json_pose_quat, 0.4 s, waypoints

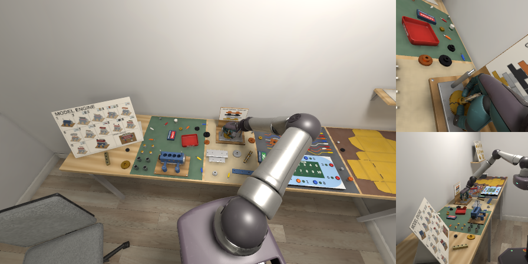R 602 -230 30, 2 1 -100, 90 43 3, 9, tips 17 30 106, 18 63 108, 6 44 74, -10 40 65, -21 40 60. Base. Camera 16 132 879, 61 -16 -78, -25 -97 0
{"arm": {"position": [0.602, -0.230, 0.030], "rotation": [0.006, 0.533, 0.846, 0.011], "gripper": 0.009, "thumb": [0.017, 0.030, 0.106], "index": [0.018, 0.063, 0.108], "middle": [0.006, 0.044, 0.074], "ring": [-0.010, 0.040, 0.065], "little": [-0.021, 0.040, 0.060]}, "base": [0.000, 0.000, 0.000]}

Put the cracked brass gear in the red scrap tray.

{"arm": {"position": [0.601, -0.230, 0.028], "rotation": [0.004, 0.531, 0.847, 0.009], "gripper": 0.004, "thumb": [0.017, 0.033, 0.105], "index": [0.019, 0.056, 0.106], "middle": [0.006, 0.044, 0.072], "little": [-0.022, 0.040, 0.059]}, "base": [0.000, 0.000, -0.001]}
